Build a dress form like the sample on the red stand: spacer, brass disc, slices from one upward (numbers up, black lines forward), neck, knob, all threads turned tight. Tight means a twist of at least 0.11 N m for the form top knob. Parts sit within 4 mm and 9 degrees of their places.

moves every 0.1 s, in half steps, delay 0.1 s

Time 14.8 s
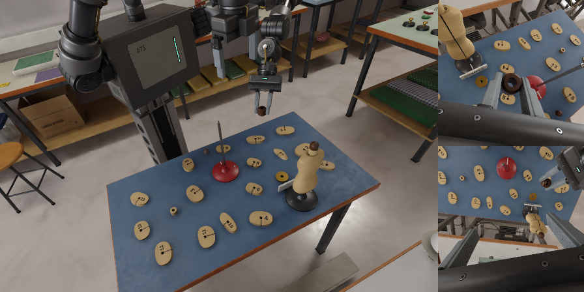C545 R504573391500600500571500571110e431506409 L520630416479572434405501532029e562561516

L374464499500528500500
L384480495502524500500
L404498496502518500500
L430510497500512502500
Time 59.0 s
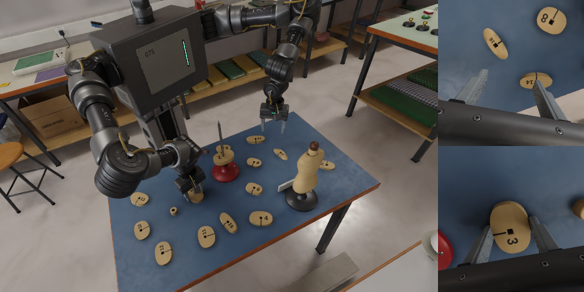C545 R452703382500600500423500436058e431600335 L539676440500600500404500526073e569572481

R506460498502496500500
R516434495502488500500
R530410489500472500500
R547390484498452500500e522394503
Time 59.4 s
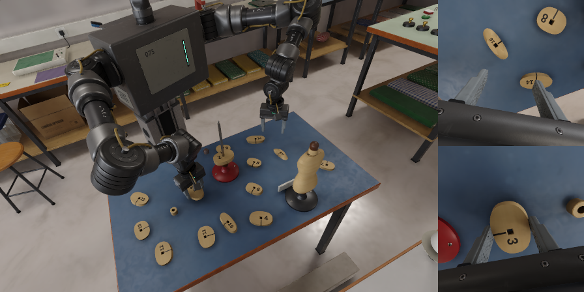C545 R453698382501600501424501435058e432594334 L539676440500600500404500526073e569572481

R557380486500440502500e521384513
R560376495500436502500e515382515
R554376506500436500500e513390525
R545374518500436500500e511390530
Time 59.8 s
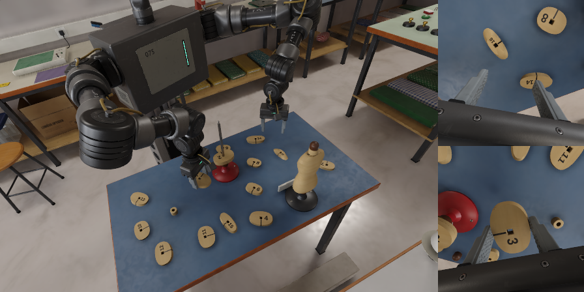C545 R464672379500600500456500410058e435572335 L539676441500600500404500526073e569572481

R533374533500436500500e508394536
R522376547500436500500e506396542
R511384561500436502500
R503388572500434502500
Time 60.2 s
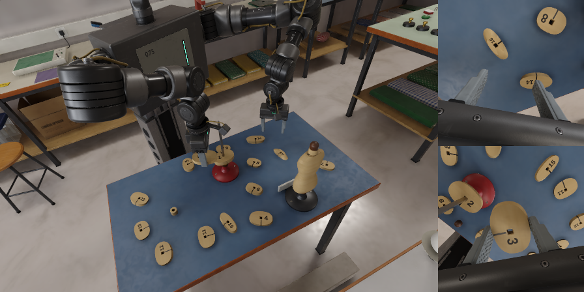C545 R472646385501600500500500400058e437549342 L539676440500600500404500526073e569572481

R499412578500444502500
R501446576502462500500
R503480560502478500500
R506504538
